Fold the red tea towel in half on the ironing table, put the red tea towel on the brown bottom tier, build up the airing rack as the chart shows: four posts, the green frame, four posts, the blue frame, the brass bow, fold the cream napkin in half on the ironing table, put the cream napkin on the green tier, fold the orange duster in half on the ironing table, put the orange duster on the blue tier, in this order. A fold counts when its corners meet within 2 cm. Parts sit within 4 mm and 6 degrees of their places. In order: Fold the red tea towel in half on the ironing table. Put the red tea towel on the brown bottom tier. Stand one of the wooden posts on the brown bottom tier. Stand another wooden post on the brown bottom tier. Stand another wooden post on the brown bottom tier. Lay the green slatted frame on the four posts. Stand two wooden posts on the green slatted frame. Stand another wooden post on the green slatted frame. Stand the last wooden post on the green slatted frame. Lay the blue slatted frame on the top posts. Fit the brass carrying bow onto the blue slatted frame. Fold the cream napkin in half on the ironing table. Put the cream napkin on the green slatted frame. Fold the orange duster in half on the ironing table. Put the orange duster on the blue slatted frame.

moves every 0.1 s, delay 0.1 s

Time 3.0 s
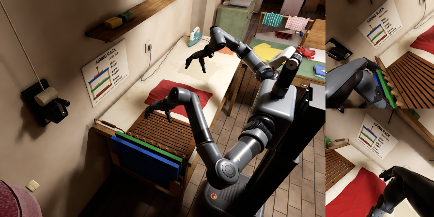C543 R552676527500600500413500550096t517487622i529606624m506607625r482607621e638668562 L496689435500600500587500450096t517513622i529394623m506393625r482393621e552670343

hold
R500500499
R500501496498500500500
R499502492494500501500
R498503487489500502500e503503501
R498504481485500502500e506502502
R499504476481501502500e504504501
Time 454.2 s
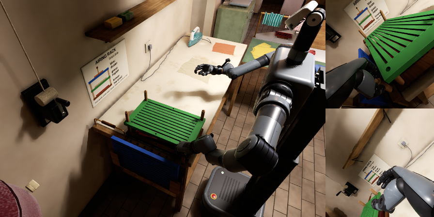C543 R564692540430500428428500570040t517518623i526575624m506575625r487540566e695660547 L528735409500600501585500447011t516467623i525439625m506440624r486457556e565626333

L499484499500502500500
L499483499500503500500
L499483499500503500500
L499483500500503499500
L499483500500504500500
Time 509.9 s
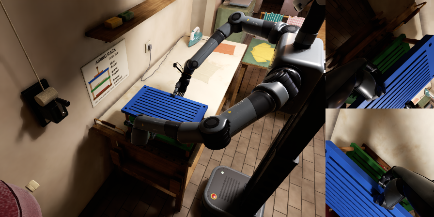C543 R517704492453520414500597523016t517529623i525563625m506561625r486560621e607612546 L488704439545504589515401497016t517470623i525437625m506439625r486441621e542631359

R501501500 L501501501
R500501500 L500501500
L500501500
R501501499 L501501500
R501501499 L501501500
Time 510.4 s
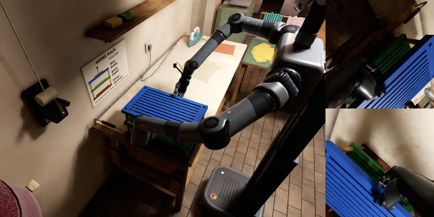C543 R517705492453520414500597523016t517529623i525563625m506561625r486560621e607613546 L488705439545504589515401497016t517470623i525437625m506439625r486441621e542632360

R501501500 L501501500
R501501500
R501502500 L500501501
L500501500
R500501500 L500501500
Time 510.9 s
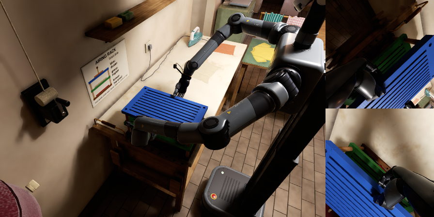C543 R518706493453520414500597523016t517529623i525563625m506561625r486560621e607614546 L488706439545504589515401497016t517470623i525437625m506439625r486441621e542633360

R501501499 L501501500t504475491
R501501499 L501501500
R501501500 L501501500
R501501500t504527491 L501501500
L500501500
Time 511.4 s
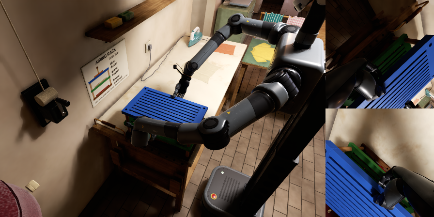C543 R518707492453520414500597523016t517529623i525563625m506561625r486560621e607615546 L488706439545504589515401497016t517470623i525437625m506439625r486441621e542633361

R500501500 L500501500
R500502500 L500502500
hold
R500500500500500500500 L500500500500500500500
hold
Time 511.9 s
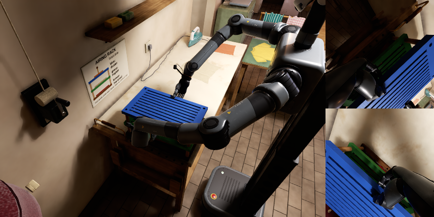C543 R518707492453520414499597523016t517528624i525562625m506561624r486560621e607615546 L488707439545504589515401497016t517470623i525437625m506439625r486441621e542634361

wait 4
L500499500
hold
hold
hold
Rt503526491i499486495m500493496r500495498 Lt503476492
Rt501513496i500493498m500496498r500498499 L500500500t501488497i499509497m500503499r500502499
Rt500499500i500500501m500500501r500501500 Lt500501500i500499500m500499500r500499500
Ri500501500m500501500
Rt500499500i500502500m500502500r500502500 Lt500501500i500498500m500498500r500498500
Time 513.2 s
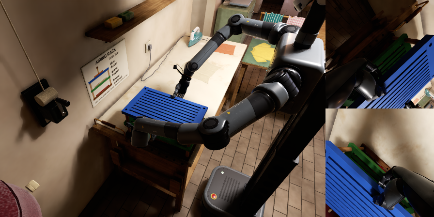C543 R518707493453520414500597523019t517527624i525563625m506562625r486560621e607615546 L488707439545504589515401497019t517472624i525435625m506438625r486440621e542634361

Rt500499500i500502499m500502499r500502500 Lt500501500i500498500m500498500r500498500
Rt500497500i500503500m500503500r500503500 Lt500503500i500497500m500497500r500496500
Rt500492500i501508500m500509500r499509500 Lt500509500i501492500m500490500r499488500
Rt500491499i501510500m500511500r499513500 Lt500510500i501492500m500489500r499488500
Rt500495500r499510500 Lt500506500r499490500
hold
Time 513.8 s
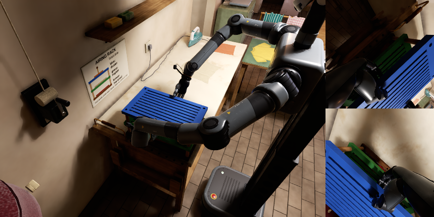C543 R518707492453520414500597523037t517518624i526573625m506572624r485572621e607615546 L488707439545504589515401497038t517481624i526427625m506427625r485428621e542633361

Ri500501500r500502500 Lr500498500
hold
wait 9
R502500504 L498500496t500502500i500497500m500497500r500497500
R505500508501499499500 L496500492t500503500
R507500513 L494500488499499500500
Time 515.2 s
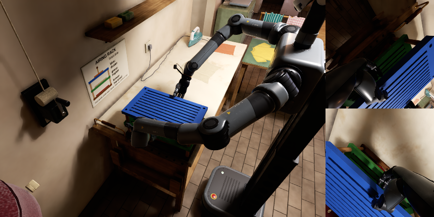C543 R518707494454521414500597523040t517518624i526575625m506575624r485575621e608615546 L487707437545504589515401497042t517482624i526424625m506424625r485424621e542634361

R508499515500500500500 L492499485498499501500
R510499516 L491498482497499502500
R510499517 L492497483496499502500
R509498517 L493496485493498503500
R508497515 L492496487491497504500
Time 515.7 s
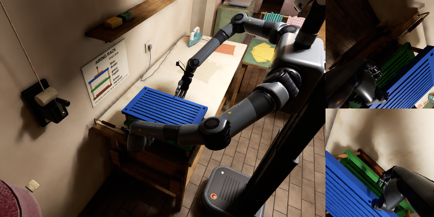C543 R523707502454521414500597524040t517518624i526575625m506575624r485575621e613615551 L483706429543510590518402503046t517485624i526422625m506422625r485422621e542632360

R508496514 L492495490490496505500
R507495514 L491495492490496505500
R507495513 L489495494489497505500
R507495512 L488495495489497505500
R506494511 L487494498489496505500
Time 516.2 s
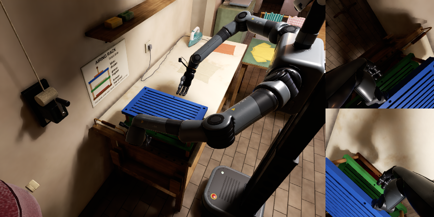C543 R528704510454521414500597524040t517518624i526575625m506575624r485575621e621614555 L476704424534534588527407525046t517485624i526422625m506422625r485422621e542623356

R505494510 L486495500489496505500
R505493509 L485495501489497505500
R505493508 L484495502489497505500e494491508
R504492507 L483495505490496505500e492491511
R503492505 L483495507490496505500e491496512
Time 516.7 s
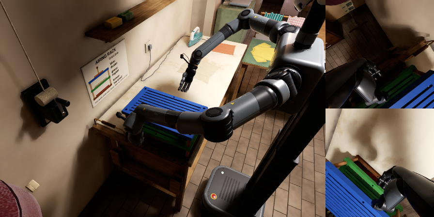C543 R530700515454521414500597524040t517518624i526575625m506575624r485575621e625611558 L467702424524554581533417545046t517485624i526422625m506422625r485422621e539618359

R502492504e503494502 L483495508491497504500e491498514
R501492503e502493501 L484495508491497504500e493499513
R501493502e502494501 L485496507492497504500e493499513
R501495501 L488498506494498503500
R500495500 L491497506496499502500
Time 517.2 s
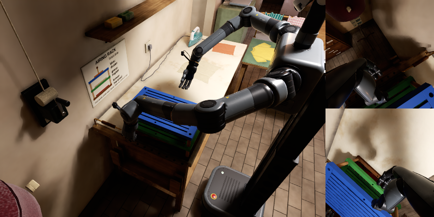C543 R531697517454521414500597524040t517518624i526575625m506575624r485575621e626609558 L459701428516566573536427558046t517485624i526422625m506422625r485422621e536618365

R500496500 L493498504497499501500
L497499502498499501500
hold
hold
L500500500
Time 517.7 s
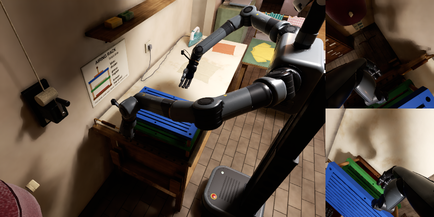C543 R531695517454521414500597524040t517518624i526575625m506575624r485575621e627608558 L457700429514570570537430562046t517485624i526422625m506422625r485422621e535618368

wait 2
L500499500
hold
R501499499e502501500 Le501503498
Re503503501
R500499500e503504501 Le501506497
Re503504501 L500498501e501506497
